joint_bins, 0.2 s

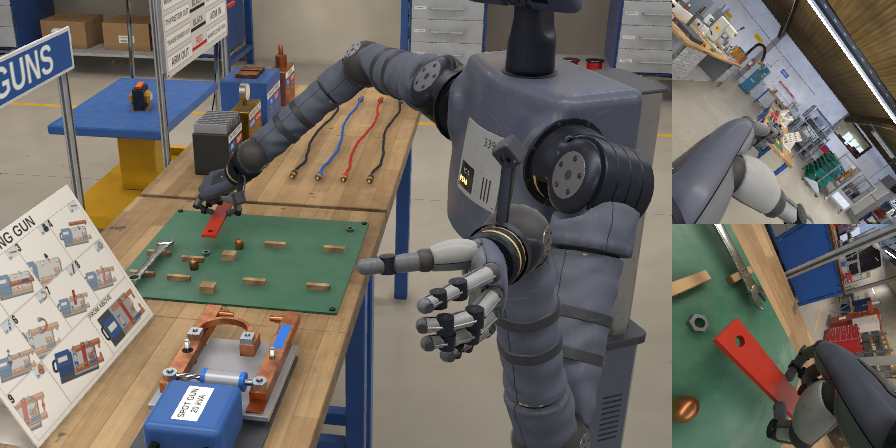R joints 40 88 -82 75 32 -31 56, 373 -762 46, -21 -42 -88, 89 -46 0, 16, tips 17 25 107, 18 67 108, 6 45 63, -10 43 56, -22 42 50. L joints 21 21 31 141 -6 -74 94, 462 488 501, 100 7 4, 8 -99 -11, 96, tips 15 12 123, 21 -106 124, 4 -106 125, -13 -107 122, -28 -104 102. Torso joints 774. Base. Camera 737 1124 872, -30 -86 -41, -95 33 -1

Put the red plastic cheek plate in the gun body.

126 138 131 161 110 123 134 3 128 128 128 128 128 128 128 128 128 128 128 128 128 128 128 128 128 128 128 128 128 128 255 128 128 128 128 128 128 128 128 128 128 128 128 128 128 128 128 128 128 128
